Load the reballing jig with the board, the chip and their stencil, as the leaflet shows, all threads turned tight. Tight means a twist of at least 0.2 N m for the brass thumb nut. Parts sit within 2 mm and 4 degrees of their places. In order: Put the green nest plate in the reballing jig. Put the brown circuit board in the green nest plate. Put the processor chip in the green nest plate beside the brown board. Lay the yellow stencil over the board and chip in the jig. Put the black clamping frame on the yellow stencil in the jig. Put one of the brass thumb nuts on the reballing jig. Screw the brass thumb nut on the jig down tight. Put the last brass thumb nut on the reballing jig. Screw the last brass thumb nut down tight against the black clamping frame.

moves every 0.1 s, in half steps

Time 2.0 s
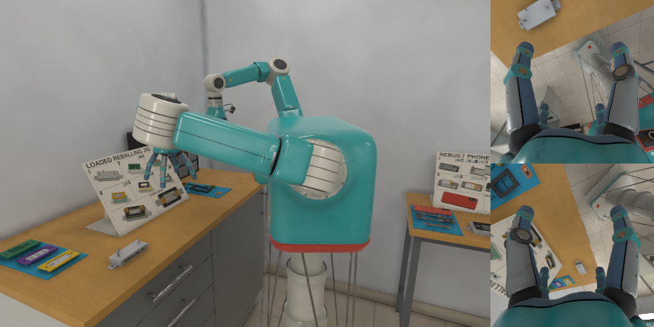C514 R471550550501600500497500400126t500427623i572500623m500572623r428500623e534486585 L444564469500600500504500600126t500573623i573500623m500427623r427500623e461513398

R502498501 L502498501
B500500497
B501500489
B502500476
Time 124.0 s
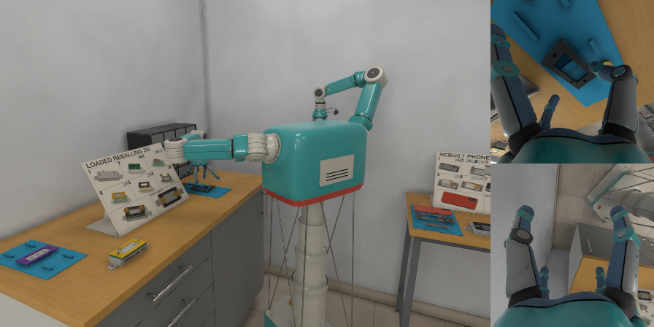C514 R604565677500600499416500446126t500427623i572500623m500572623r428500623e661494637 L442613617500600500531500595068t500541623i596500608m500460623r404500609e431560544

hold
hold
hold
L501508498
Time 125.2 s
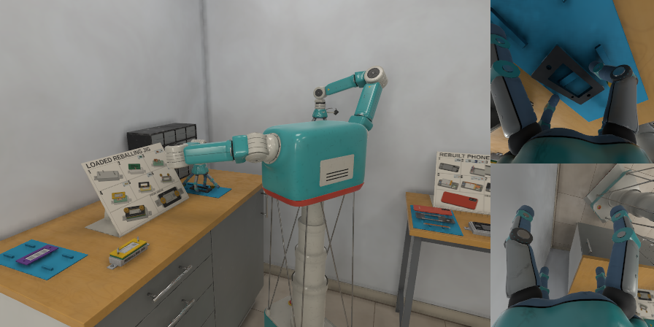C514 R604565677500600499416500446126t500427623i572500623m500572623r428500623e661494637 L442625617500600500532500595068t500541623i596500608m500460623r404500609e432566544

hold
hold
Lt500492500m500508500
Lt500488500m500512500
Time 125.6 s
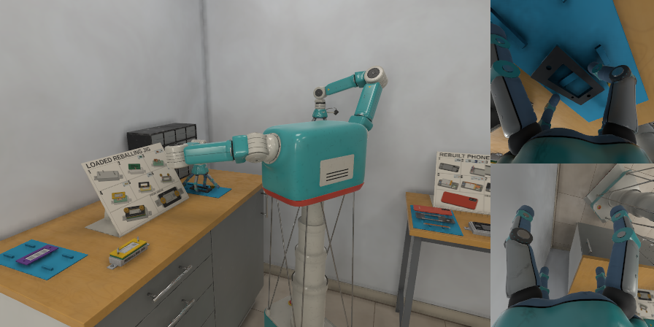C514 R604565677500600499416500446126t500427623i572500623m500572623r428500623e661494637 L442625617500600500532500595060t500537623i596500608m500463623r404500609e432566544

Lt500488500m500512500
Lt500493500m500512500
Lt500496498m500505498
Lt500489496i496500503m500514495r502500502
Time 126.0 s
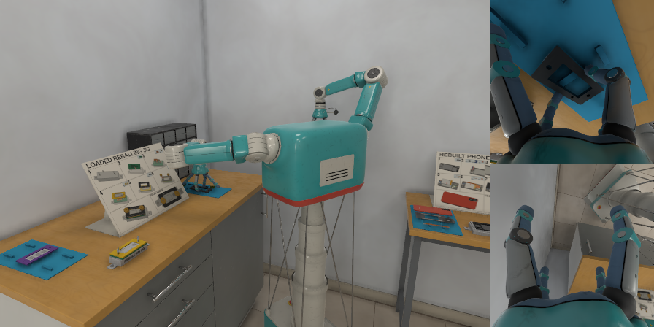C514 R604565677500600499416500446126t500427623i572500623m500572623r428500623e661494637 L442625617500600500532500595052t500533624i596500608m500468624r404500609e432566544

Lt500483493i495500504m500522490r505500504
Lt500482494i495500504m500523491r507500505
Lt500488496i495500504m500517494r506500504
Lt500494499i495500504m500508498r505500504
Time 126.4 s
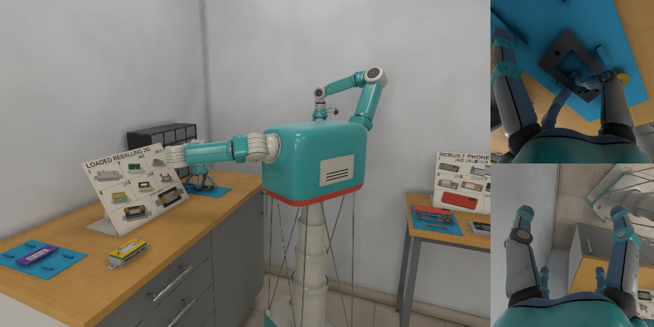C514 R604565677500600499416500446126t500427623i572500623m500572623r428500623e661494637 L442625616500600500532500595011t500514617i590500613m500489616r411500614e432566544

Lt500501502i494500504m500499503r506500504
Lt500500502i494500504m500500502
Lt500508505i500500501m500486507r500500499
Lt500512504i509500493m500483506r489500492
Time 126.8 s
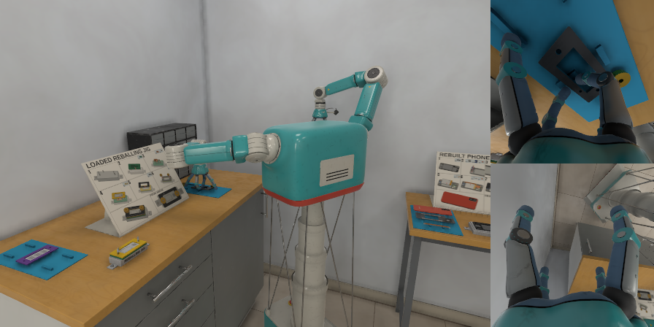C514 R604565677500600499416500446126t500427623i572500623m500572623r428500623e661494637 L442625616500600500532500595021t500518621i587500616m500484620r415500616e432566544

Li511500492r490500493
Lt500493501m500502502r491500493
Lt500493500m500504500
Lt500493500m500506500
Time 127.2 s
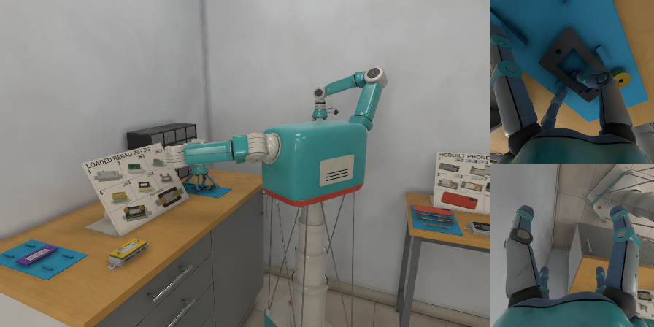C514 R604565677500600499416500446126t500427623i572500623m500572623r428500623e661494637 L442625617500600500532500595026t500518623i596500609m500479623r404500609e432566544

Lt500494500m500506500r499500499
hold
Lt500494500m500506500
Lt500493499m500507499
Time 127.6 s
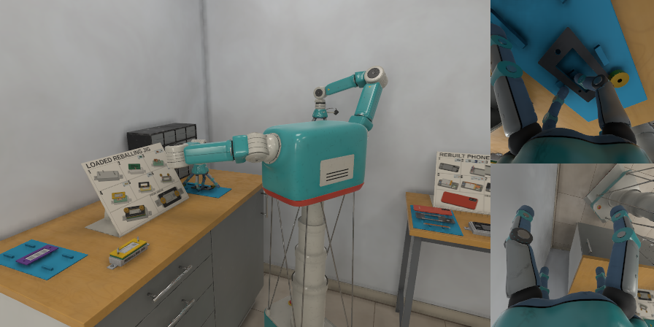C514 R604565677500600499416500446126t500427623i572500623m500572623r428500623e661494637 L442624617500600500532500595017t500514624i596500609m500483624r404500608e432566544

Lt500498499m500507499
Lm500508499
Lm500508499
Lm500508499
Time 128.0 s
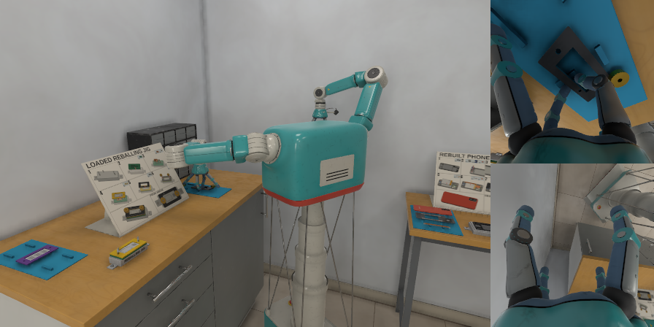C514 R604565677500600499416500446126t500427623i572500623m500572623r428500623e661494637 L442624617500600500531500595014t500514624i596500609m500487625r404500608e432566544

Lt500497499m500505498
Lt500493496i499500501m500510494r501500501
Lt500489494i497500503m500515490r505500504
Lt500487493i494500505m500519489
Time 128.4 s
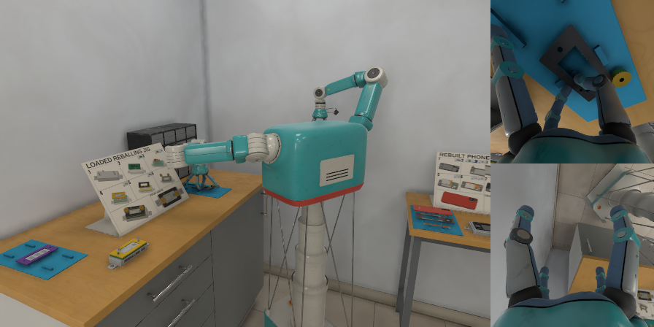C514 R604565678500600499416500446126t500427623i572500623m500572623r428500623e661494637 L442625617500600500531500595009t500513623i595500610m500491623r406500610e432566544

Li494500505m500516491r505500504
Li494500504r505500504
Li495500504r505500504
Li494500504m500515491r506500504
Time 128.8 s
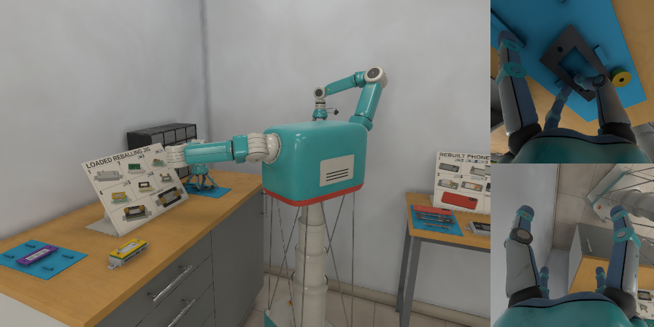C514 R604565677500600499416500446126t500427623i572500623m500572623r428500623e661494637 L442625617500600500531500595009t500513623i588500615m500491623r412500615e432566544

L499496498i494500504r506500504
Li496500503r506500504
L501494498i496500502m500514492r506500503
Lt500492497i498500501m500510495r506500503
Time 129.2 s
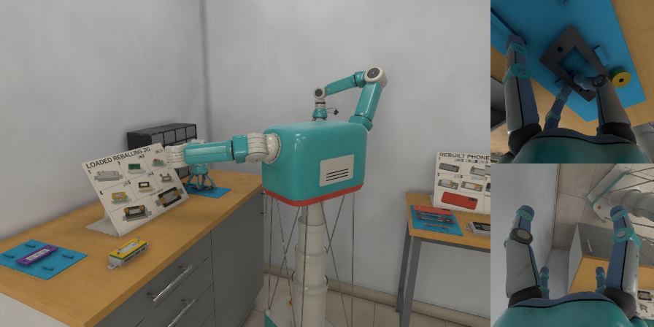C514 R603565678500600499416500446126t500427623i572500623m500572623r428500623e661494637 L442625616500600500531500595009t500513623i582500619m500491623r419500619e432566544

L502492501t500493497i501500499m500507496r503500501
Li499500500m500509495r501500501
Lt500491496m500511494r501500501
Lt500495498i497500501m500508496
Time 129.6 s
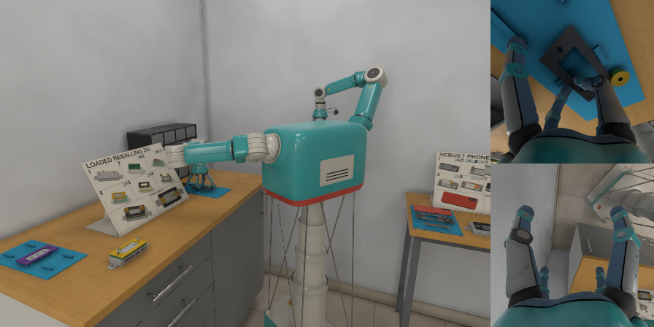C514 R604565677500600499416500446126t500427623i572500623m500572623r428500623e661494637 L442624616500600500532500595007t500512623i581500619m500491623r421500620e432565544

L501498498r499500499
L502498492i501500500r498500498
L502498486500498500500i502500499r497500498
L504498480500496500500i502500499
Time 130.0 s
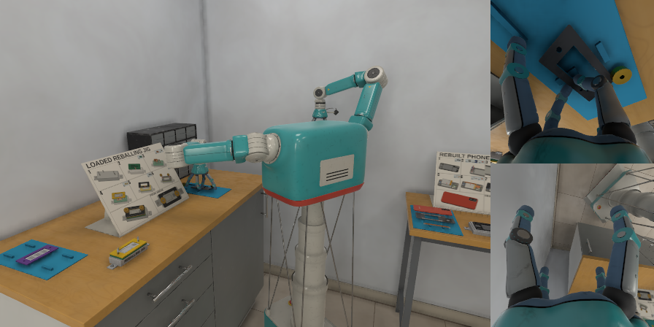C514 R604565678500600499416500446126t500427623i572500623m500572623r428500623e661494637 L442624615500600500531500595008t500512624i581500619m500491623r420500619e432565543

L507498475500496500500
L514498475500496500500
L519496477500496500500
L525498480500496500500
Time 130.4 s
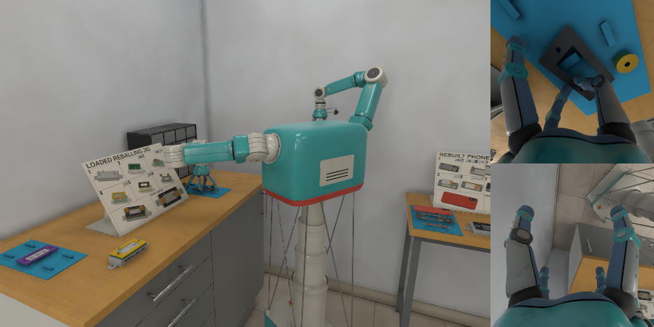C514 R604565677500600499416500446126t500427623i572500623m500572623r428500623e661494637 L445624610500600500528500596008t500512624i582500619m500491623r419500619e431564539

L528498483
L532498484500498500500
L532498482498496499500t500495497m500507496r499500500
L530500484
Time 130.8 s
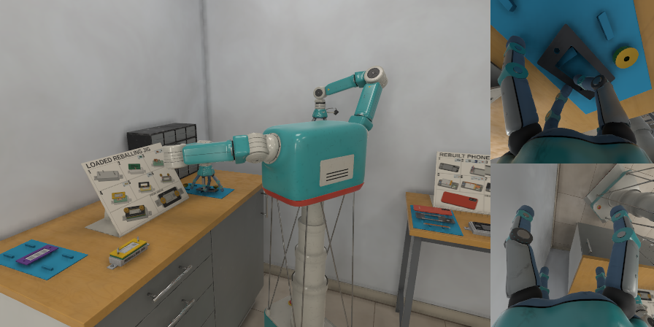C514 R604565677500600499416500446126t500427623i572500623m500572623r428500623e661494637 L451624607500600500525500597008t500512623i582500619m500491623r418500619e431564537

L525502487500498500500
L520504489
L513504491
L507502496
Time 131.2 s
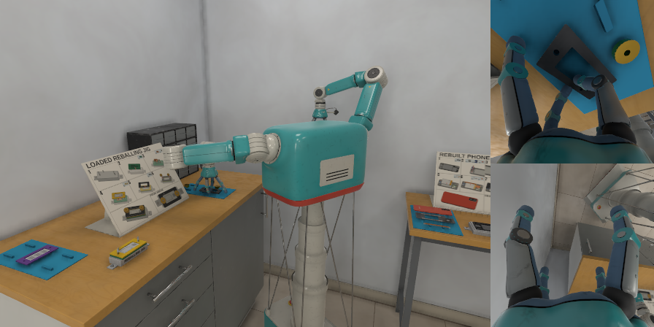C514 R604565677500600499416500446126t500427623i572500623m500572623r428500623e661494637 L455625605500600500525500597008t500512623i582500619m500491623r418500619e431565536

L505502497
hold
hold
Lt500497498r500500499
Lt500498499m500503498
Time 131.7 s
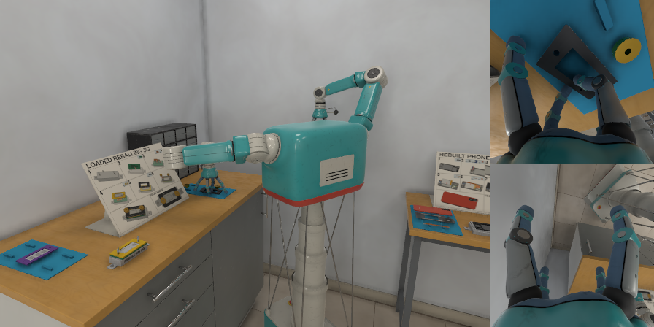C514 R604565677500600499416500446126t500427623i572500623m500572623r428500623e661494637 L456626604500600500525500597008t500512623i582500619m500490623r418500619e431565536

L502496501t500501500m500499500r499500500
Lt500502500m500498500r499500500
Lt500503500m500497500
Lt500504500m500496500
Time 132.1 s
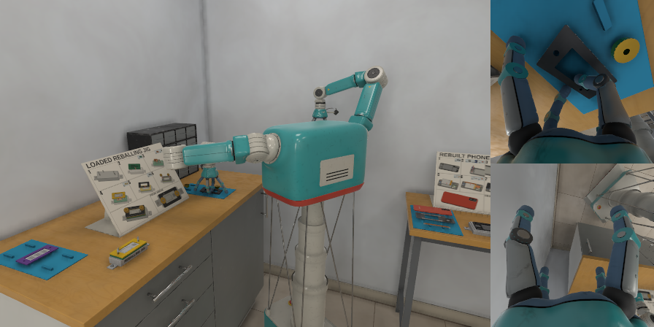C514 R604565677500600499416500446126t500427623i572500623m500572623r428500623e661494637 L456626605500600500525500597013t500514623i582500619m500488623r417500619e431565536

Lt500509500i505500497m500490500r495500497
Lt500517501i510500494m500483500r491500494
Lt500522501i511500493m500477500r491500493
Lt500515500i509500493r493500495
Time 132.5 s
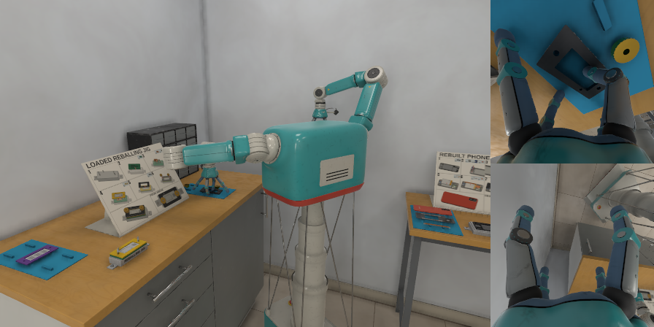C514 R604565677500600499416500446126t500427623i572500623m500572623r428500623e661494637 L456626605500600500525500597051t500534624i592500612m500469624r410500613e431565536

Lr494500495
Lt500503500i503500497
Li503500497
Lt500501500r498500498
Lr499500499
L501496498
